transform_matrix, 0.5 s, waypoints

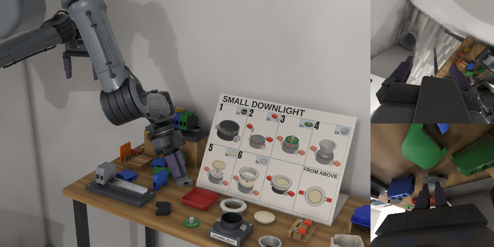R 237 -455 36, -22 -40 -89, 87 -49 0, 17. L 460 -54 268, 0 0 -100, 0 -100 0, 94. Base. Camera -1054 -744 707, 91 19 -36, 20 -98 0
right matrix: 0.441 0.870 -0.221 0.237 0.774 -0.494 -0.396 -0.455 -0.453 0.003 -0.891 0.036; gripper: 0.017
left matrix: 1.000 0.000 0.000 0.460 0.000 -1.000 0.000 -0.054 0.000 0.000 -1.000 0.268; gripper: 0.094
base: 0.000 0.000 0.000

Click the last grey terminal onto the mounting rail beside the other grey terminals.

right matrix: 0.167 0.986 -0.017 0.236 0.829 -0.150 -0.538 -0.458 -0.533 0.076 -0.843 0.072; gripper: 0.067
